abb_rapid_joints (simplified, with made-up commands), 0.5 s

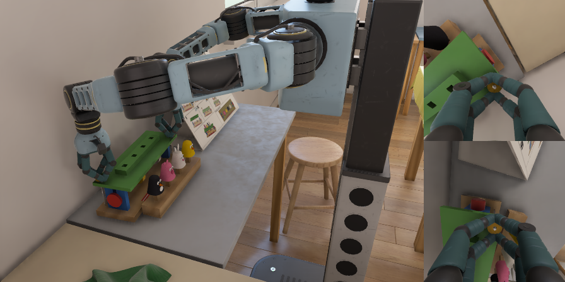R joints 85 11 -103 79 -92 75 53, 482 1 122, 0 0 -100, -96 -27 0, 0, tips 19 -4 130, 19 5 131, -19 6 131, -19 -3 130. L joints 86 47 -104 78 -89 73 88, 542 293 122, 0 0 -100, 55 83 0, 0, tips 19 1 128, 19 -5 131, -19 -4 130, -19 4 131. Torso joints 725. Base. Camera -39 902 631, 34 -81 -47, -93 -37 -3
T_ROB_R: MoveAbsJ [85.0,11.3,-103.2,78.6,-92.3,74.8,52.5], v10, fine, tool0;
T_ROB_R: g_MoveTo 0.0;
T_ROB_R: Set_thumb [18.6,-4.1,129.6];
T_ROB_R: Set_index [18.6,4.6,130.5];
T_ROB_R: Set_middle [-18.6,5.7,130.7];
T_ROB_R: Set_ring [-18.6,-3.1,130.0];
T_ROB_L: MoveAbsJ [86.5,47.2,-104.3,78.2,-88.8,73.0,87.6], v10, fine, tool0;
T_ROB_L: g_MoveTo 0.0;
T_ROB_L: Set_thumb [19.0,0.8,128.4];
T_ROB_L: Set_index [18.6,-5.2,131.1];
T_ROB_L: Set_middle [-18.6,-4.5,129.8];
T_ROB_L: Set_ring [-18.6,4.3,130.8];
Set_torso [724.6];
Set_base [0.0,0.0,0.0];

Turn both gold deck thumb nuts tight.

T_ROB_R: MoveAbsJ [84.0,11.5,-101.9,78.5,-93.4,75.5,118.8], v20, fine, tool0;
T_ROB_R: Set_thumb [18.5,28.6,103.8];
T_ROB_R: Set_index [18.6,-40.3,83.5];
T_ROB_R: Set_middle [-18.6,-39.1,83.8];
T_ROB_R: Set_ring [-18.6,40.4,84.1];
T_ROB_L: MoveAbsJ [85.5,47.2,-102.7,78.0,-89.8,73.6,20.1], v20, fine, tool0;
T_ROB_L: Set_thumb [18.8,-29.4,103.5];
T_ROB_L: Set_index [18.6,40.1,83.1];
T_ROB_L: Set_middle [-18.6,38.2,85.6];
T_ROB_L: Set_ring [-18.6,-40.0,83.0];
Set_base [0.1,-0.1,0.0];
